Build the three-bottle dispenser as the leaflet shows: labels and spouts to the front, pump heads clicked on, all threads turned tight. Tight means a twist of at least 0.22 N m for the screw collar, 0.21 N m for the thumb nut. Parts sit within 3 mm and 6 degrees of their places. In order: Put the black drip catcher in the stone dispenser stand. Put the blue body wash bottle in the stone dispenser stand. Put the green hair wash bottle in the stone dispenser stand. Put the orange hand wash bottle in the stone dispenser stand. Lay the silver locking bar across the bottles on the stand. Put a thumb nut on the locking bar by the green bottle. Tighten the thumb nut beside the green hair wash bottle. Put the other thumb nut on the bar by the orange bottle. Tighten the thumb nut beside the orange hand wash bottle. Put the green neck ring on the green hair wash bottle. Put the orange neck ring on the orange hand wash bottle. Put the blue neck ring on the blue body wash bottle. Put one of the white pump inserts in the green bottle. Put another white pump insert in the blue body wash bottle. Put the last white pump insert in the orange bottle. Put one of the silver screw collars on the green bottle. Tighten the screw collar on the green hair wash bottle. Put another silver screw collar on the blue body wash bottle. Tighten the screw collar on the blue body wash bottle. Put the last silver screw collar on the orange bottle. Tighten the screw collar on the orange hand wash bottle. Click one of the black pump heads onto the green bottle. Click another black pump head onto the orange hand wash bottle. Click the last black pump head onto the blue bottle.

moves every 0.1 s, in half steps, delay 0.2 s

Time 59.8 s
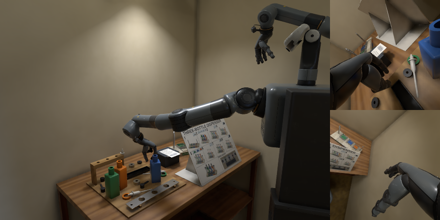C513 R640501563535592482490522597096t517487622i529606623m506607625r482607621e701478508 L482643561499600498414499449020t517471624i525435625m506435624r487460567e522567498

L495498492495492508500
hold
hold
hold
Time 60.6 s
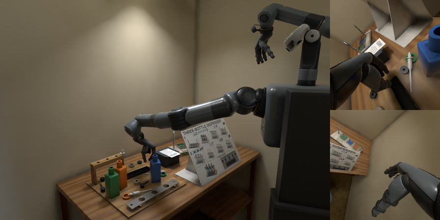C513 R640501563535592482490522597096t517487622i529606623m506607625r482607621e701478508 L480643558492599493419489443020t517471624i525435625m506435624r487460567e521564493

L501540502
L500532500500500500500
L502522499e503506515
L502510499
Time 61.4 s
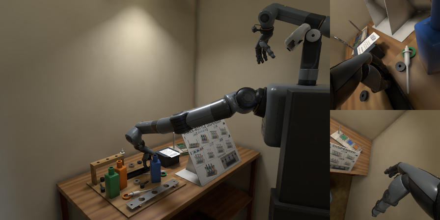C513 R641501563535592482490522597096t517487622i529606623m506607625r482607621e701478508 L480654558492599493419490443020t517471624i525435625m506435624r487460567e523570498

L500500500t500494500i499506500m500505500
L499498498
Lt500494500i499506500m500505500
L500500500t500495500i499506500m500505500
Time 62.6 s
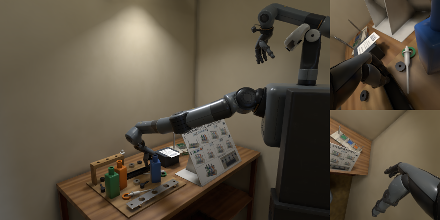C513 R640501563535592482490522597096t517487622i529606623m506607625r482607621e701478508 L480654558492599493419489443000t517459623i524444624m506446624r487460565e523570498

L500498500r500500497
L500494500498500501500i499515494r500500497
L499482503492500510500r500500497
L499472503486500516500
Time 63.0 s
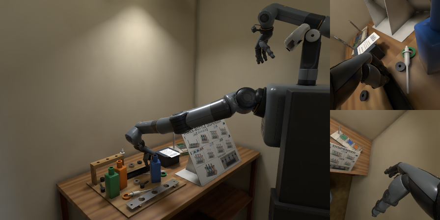C513 R640501563535592482490522597096t517487622i529606623m506607625r482607621e701478508 L480654558492599493419489443000t516459623i524445624m506446624r487460561e523570498

L503468501490500511500r500499497
L503470501
L500480500
L500494500r500499499
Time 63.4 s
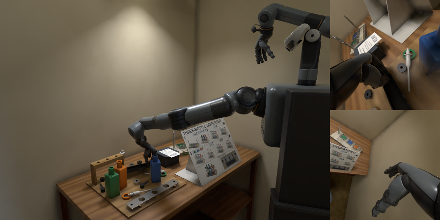C513 R640501563535592482490522597096t517487622i529606623m506607625r482607621e701478508 L480648558484598486420479444000t516459623i524445624m506446624r487459558e521565494

hold
hold
L503478501
L510454505
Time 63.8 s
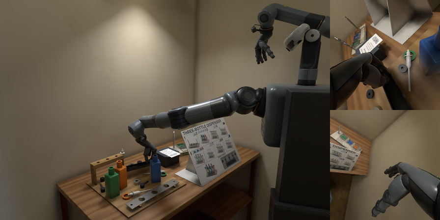C513 R640501563535592482490522597096t517487622i529606623m506607625r482607621e701478508 L480646559485598486420480444000t516459623i524445624m506446624r487458557e521563493

L531442523
L554444539e492462488
L571456554e495466496
L582468564501500502500e495476508
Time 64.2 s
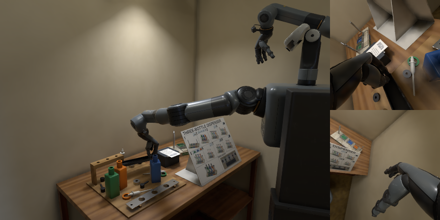C513 R640501563535592482490522597096t517487622i529606623m506607625r482607621e701478508 L485637562485598487420480444000t516459623i524445624m506446624r487458557e520559491

L586478566
L586486563
L586490563500500500500
L587492565i499516493m500513493r500499500e501486542
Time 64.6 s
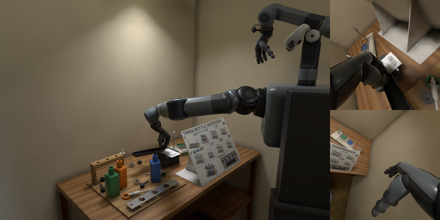C513 R640501563535592482490522597096t517487622i529606623m506607625r482607621e701478508 L503631575484598486420479444000t516459623i524445624m506446624r487458557e519553492

L587492568502504499500e503486553
L586494566502508496500e506492553
L588494567502510496500e509502558
L587494565502512496500e512512556
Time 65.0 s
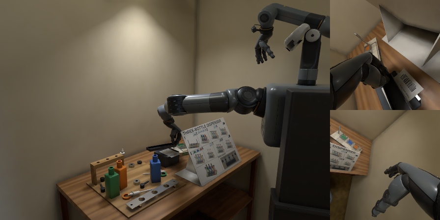C513 R640501563535592483490522597096t517487622i529606623m506607625r482607621e701478508 L523629590484598487419480446000t516459623i524445624m506446624r486457557e519551501

L587492565504512495500e516522558
L588494562504512495500e520532556
L588496562502512496500e525540558
L587498565502512496500e531542563
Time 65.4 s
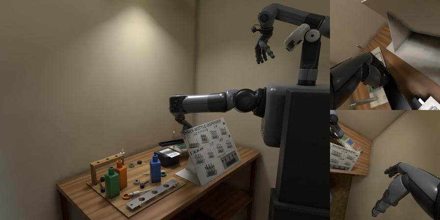C513 R640501563535592482490522597096t517487622i529606623m506607625r482607621e701478508 L542628604487598489414483453000t516459623i524445624m506446624r486457557e522553514

L587500565502512496500
L589504564504514495500
L588510562504514495500
L580514558502512496500
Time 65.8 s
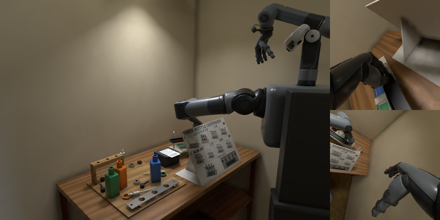C513 R640501563535592482490522597096t517487622i529606623m506607625r482607621e701478508 L561629618489599491409486461000t516459623i524445624m506446624r486457557e529562528

L552510536
hold
hold
hold
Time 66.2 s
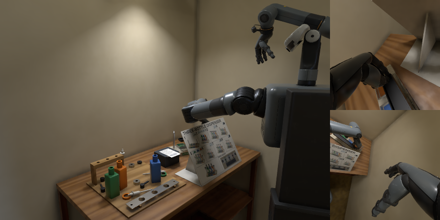C513 R641501563535592482490522597096t517487622i529606623m506607625r482607621e701478508 L575631628491599493406489467000t516459623i524445624m506446624r486457557e540570541

hold
hold
L501500502e497486502
Le493468507
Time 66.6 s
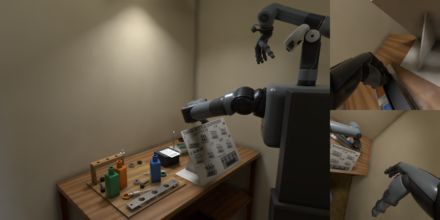C513 R640501563535592482490522597096t517487622i529606623m506607625r482607621e701478508 L575631628491599493406489467000t516459623i524445624m506446624r486457557e540570541

Lt505473487i499516493e491460508
Le491458508
L500496500e494458509
Le498460511
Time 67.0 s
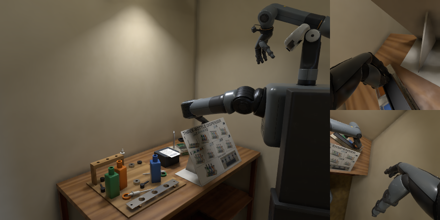C513 R640501563535592482490522597096t517487622i529606623m506607625r482607621e701478508 L575631628491599493406489467000t516459623i524445624m506446624r486457557e538565542

hold
hold
L500500500
hold
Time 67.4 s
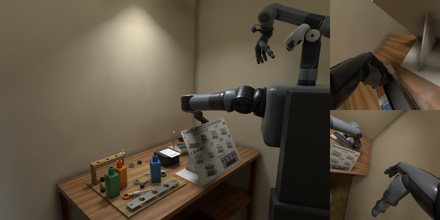C513 R640501563535592482490522597096t517487622i529606623m506607625r482607621e701478508 L575631628491599493406489467000t516459623i524445624m506446624r486457557e538557543

hold
L523528516502506499500
L543554529501510497500
L534560523501508497500
L513548509
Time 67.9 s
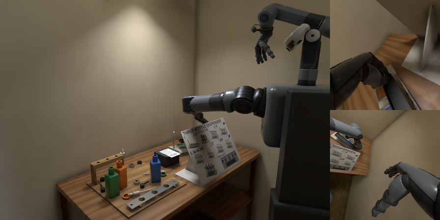C513 R640501562535592483490522597096t517487622i529606623m506607625r482607621e701478508 L578635630492599494405490470000t516459623i524445624m506446624r486457557e540560545

L500528500501502502500
hold
hold
hold
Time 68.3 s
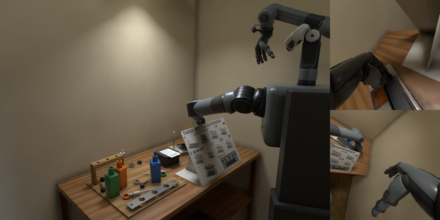C513 R640501563535592482490522597096t517487622i529606623m506607625r482607621e701478508 L581644633492600494404491472000t516459623i524445624m506446624r486457557e546566549

L503508501488498493500i499517492m500512494
L506518501480498487500
L506520501486498490500
L502516499
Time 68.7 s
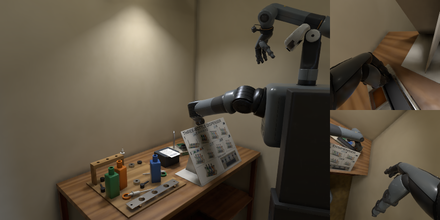C513 R640501563535592482490522597096t517487622i529606623m506607625r482607621e701478508 L581645632496599489404493472000t516459623i524445624m506446624r486457557e548567550

L494510499
L490502499501500502500
L491500501508500505500e485494491
L497504499514500507500e467486478
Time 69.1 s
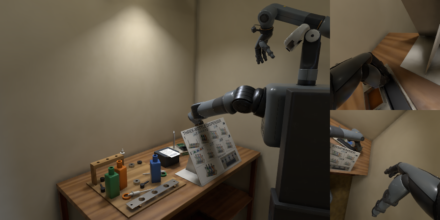C513 R640501563535592482490522597096t517487622i529606623m506607625r482607621e701478508 L581648632499599485404494472000t516459623i524445624m506446624r486457557e553570553

L501506497510500508500
L501506497504500507500
L502506499500500504500
L502504499
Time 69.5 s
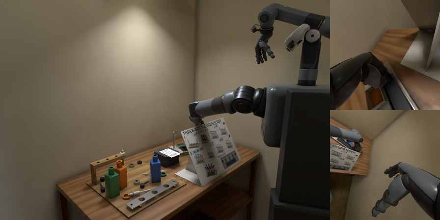C513 R640501563535592482490522597096t517487622i529606623m506607625r482607621e701478508 L580649633494599492405492471000t516459623i524445624m506446624r486457557e549568551

L502504499
hold
hold
L502502499t502486495i499509497m500506497
Lt500501500i500501500m500501500
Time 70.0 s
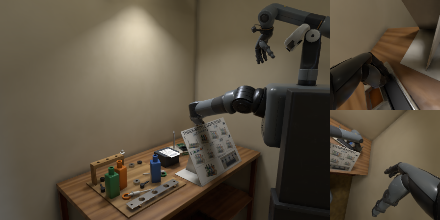C513 R640501563535592482490522597096t517487622i529606623m506607625r482607621e701478508 L580649632493599492405491471000t516459623i524445624m506447624r486457557e549568551

L499500498i500499500m500499500
L499500498t500501500i500498500m500498500
Lt500501500i500498500m500497500
Lt500502500i500497500m500497500
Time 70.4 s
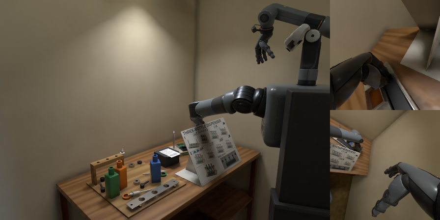C513 R641501563535592482490522597096t517487622i529606623m506607625r482607621e701478508 L581649632493599492405491471001t516462624i524444625m506446624r486457557e549568551

L500492500t500507500i501493500m500492501r500502504
L502484499m500491501r500502506
L501476502i500497500m500495501r500502507
L500472500m500499500r500501505
L500474500m500501500r500501504
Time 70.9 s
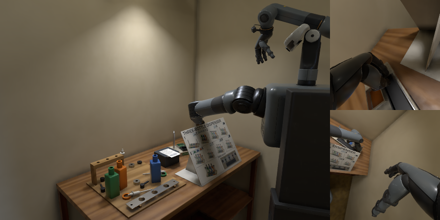C513 R640501563535592482490522597096t517487622i529606623m506607625r482607621e701478508 L580648632493599492405491471013t516467624i525437625m506438624r487459560e548568551

L499482498
L502490499t501500500
hold
hold
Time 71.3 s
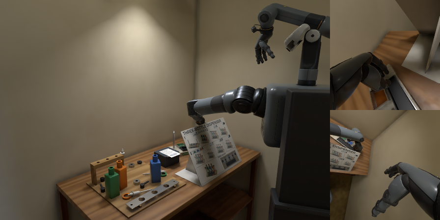C513 R640501563535592482490522597096t517487622i529606623m506607625r482607621e701478508 L580643632493599492405491471016t516469624i525437625m506437625r487460566e546565550

hold
L500460500t500506500i501494500m500494500
L500422500t500511500i501489500m500489500
L500408500t500511500i501490500m500490500
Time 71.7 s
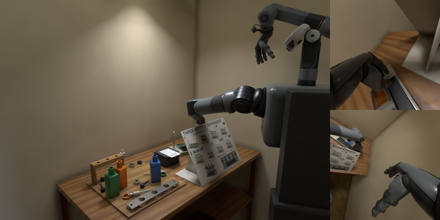C513 R640501563535592482490522597096t517487622i529606623m506607625r482607621e701478508 L581642632493599491405490471016t517469624i525437625m506437625r487460566e546565550

L499408498m500494500
L499408498
L500410500i500499500e487456494
L500412500499500498500
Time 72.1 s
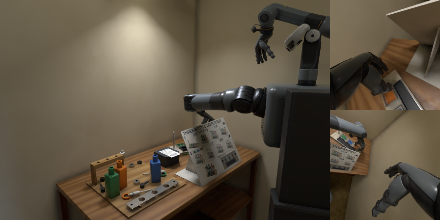C513 R640501563535592482490522597096t517487622i529606623m506607625r482607621e701478508 L580621632492599492405490471038t517481624i526426625m506426625r487460566e542557548

L500410500
L500408500
L502416499
L502448499
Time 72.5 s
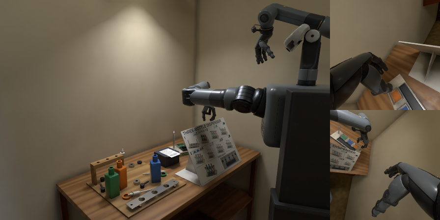C513 R640501563535592482490522597096t517487622i529606623m506607625r482607621e701478508 L580602632493599492405491471039t517481624i526426625m506426625r487460566e539549547

L500484500
hold
hold
hold
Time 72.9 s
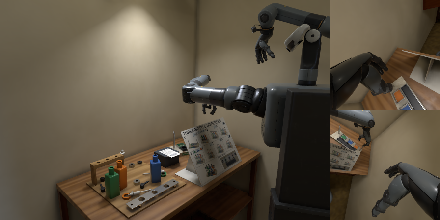C513 R640501563535592482490522597096t517487622i529606623m506607625r482607621e701478508 L580592632493599492405491471039t517481624i526426625m506426625r487460566e539545547

hold
hold
L503500498
L509504496499500498500
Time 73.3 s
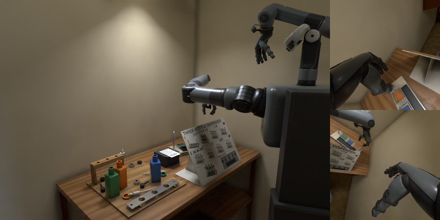C513 R640501563535592482490522597096t517487622i529606623m506607625r482607621e701478508 L580592632493599492405491471039t517481624i526426625m506426625r487460566e539545547

L516508492498502497500
L521510489498502494500e500522500
L524510485497502492500e498534494
L526512481495502489500e498534494
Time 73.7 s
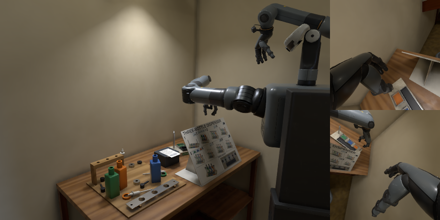C513 R640501563535592482490522597096t517487622i529606623m506607625r482607621e701478508 L583594631495599491404492472039t517481624i526426625m506426625r487460566e539546547

L526512478495502489500e498536494
L525512477494500487500e498544489
L520510475496498486500e495548482
L512510471496496483500e494554475
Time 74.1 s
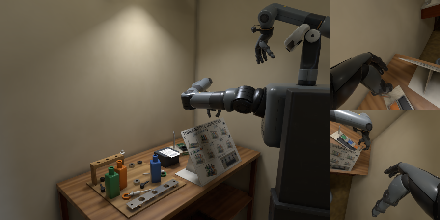C513 R640501563535592482490522597096t517487622i529606623m506607625r482607621e701478508 L589596627503599488404499474039t517481624i526426625m506426625r487460566e539553546

L501510468496492483500e493560467
L487508468494490483500e492556462
L471506466495486484500e491558453
L457504463496482483500e489560443
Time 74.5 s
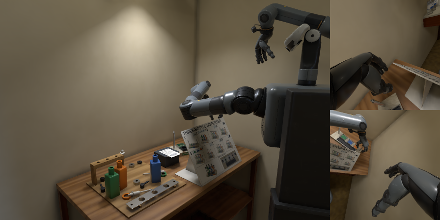C513 R640501563535592482490522597096t517487622i529606623m506607625r482607621e701478508 L591598620515598486405510469039t517481624i526426625m506426625r487460566e537565540

L438504459497476485500e489558431
L421502456497472488500e490550426
L405502449496468491500e490544418
L390502440496464493500e490538411
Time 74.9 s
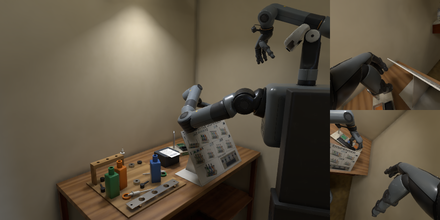C513 R640501563535592482490523597096t517487622i529606623m506607625r482607621e701478508 L580598612529595487414520454039t517481624i526426625m506426625r487460566e535578527

L377500432495462496500e492530407
L370498420496460500500e495522403
L368494409493458504500e497512400
L364488397493456507500e499502398
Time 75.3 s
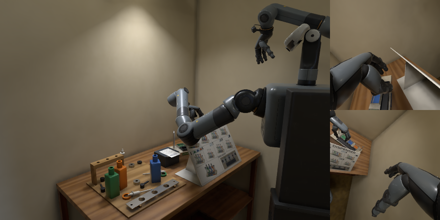C513 R640501563535592482490522597096t517487622i529606623m506607625r482607621e701478508 L555598599536593495431523431039t517481624i526426625m506426625r487460566e533587507

L369480389493456512500e503494401
L376474382493458514500
L387468380492460517500
L400462381490460518500
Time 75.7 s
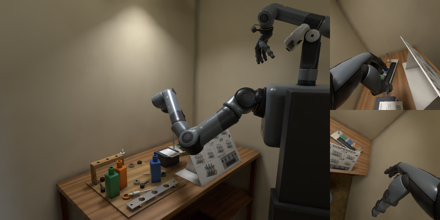C513 R640501563535592482490523597096t517487622i529606623m506607625r482607621e701478508 L525595576530595503457516411039t517481624i526426625m506426625r487460566e533588484

L414458384492462517500e513472420
L430454391492468517500e513468428
L443454401492472517500e513470439
L455456415492474517500e512472449
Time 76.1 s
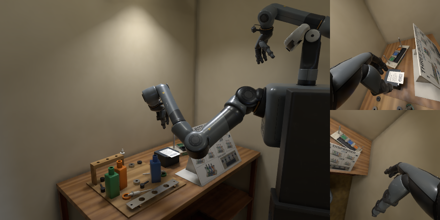C513 R640501563535592482490523597096t517487622i529606623m506607625r482607621e701478508 L503586550516599505484507402039t517481624i526426625m506426625r487460566e536584465

L466460429494478513500e512476459
L475466442495484510500e510480467
L485476458495488508500e508484476
L491484475496492505500
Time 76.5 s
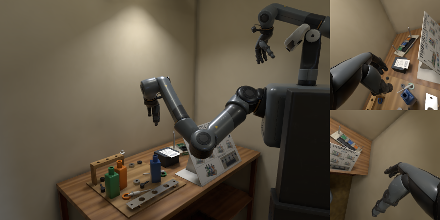C513 R640501563535592482490522597096t517487622i529606623m506607625r482607621e701478508 L493576532503600502502502400039t517481624i526426625m506426625r487460566e539578453

L495492489
hold
hold
hold
